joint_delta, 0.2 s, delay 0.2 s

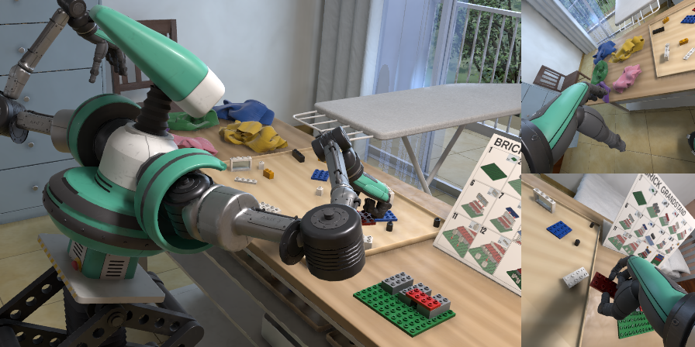R joints 128 75 -96 131 67 -86 77, 503 -253 100, 1 3 -100, 94 -34 0, 16, tips 17 25 107, 17 67 108, 7 45 63, -10 43 56, -22 41 51. L joints 115 133 -33 124 111 -109 21, 196 471 289, -2 0 -100, -90 -43 2, 96, tips 15 12 123, 21 -106 124, 4 -106 125, -13 -107 122, -28 -104 102. Torso joints 117. Base. Camera -385 -1132 719, 52 76 -39, 84 -55 5

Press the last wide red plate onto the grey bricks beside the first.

R468686521448581652150485t500505498i501493498m500500500r500500500l501499501 B500500500
